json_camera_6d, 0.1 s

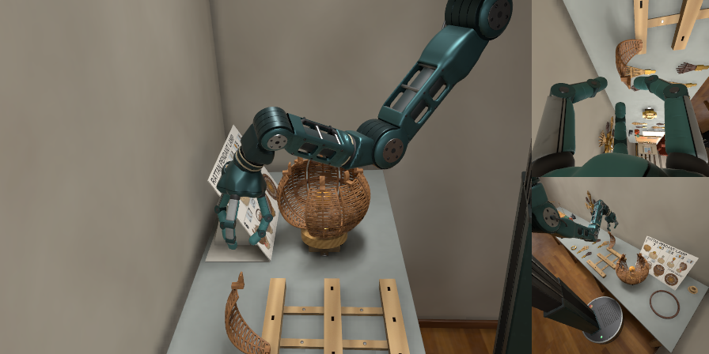R -57 123 1030, -9 98 19, 70 20 -68, 46, tips 0 -31 152, 27 16 152, -27 15 152. Base. Camera 855, -7 -89 -44
{"arm": {"position": [-0.057, 0.123, 1.030], "rotation": [0.704, -0.075, 0.706, 0.704, 0.195, -0.682], "gripper": 0.046, "thumb": [0.000, -0.031, 0.152], "index": [0.027, 0.016, 0.152], "middle": [-0.027, 0.015, 0.152]}, "base": [0.000, 0.000, 0.000]}

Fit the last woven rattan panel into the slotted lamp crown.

{"arm": {"position": [-0.059, 0.142, 1.009], "rotation": [0.395, -0.316, 0.862, 0.917, 0.090, -0.387], "gripper": 0.046, "thumb": [0.000, -0.031, 0.152], "index": [0.027, 0.016, 0.152], "middle": [-0.027, 0.016, 0.152]}, "base": [0.000, 0.000, 0.000]}
